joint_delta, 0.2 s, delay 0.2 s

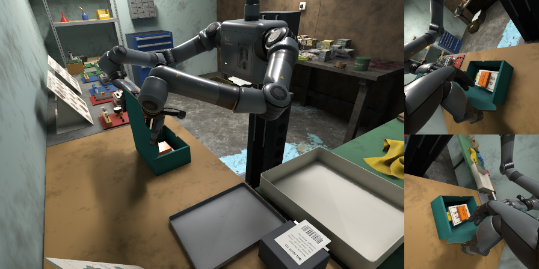R joints 51 40 -31 82 96 -91 -91, 614 -121 194, 25 17 -95, -57 82 0, 51, tips 17 15 124, 27 82 125, 6 84 125, -16 82 121. L joints 46 45 -28 88 97 -89 -87, 604 155 191, 26 -15 -95, 49 87 0, 58, tips 16 -10 124, 27 -83 125, 6 -84 125, -16 -85 121. Torso joints 692. Base. Camera 797 857 597, -42 -76 -50, -86 50 -5

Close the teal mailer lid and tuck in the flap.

R416546521637454611651483t501513498i499491499m500492499r500498500 L421548515631445620659495t500502500i500508500m500508500r500499500 B500500500
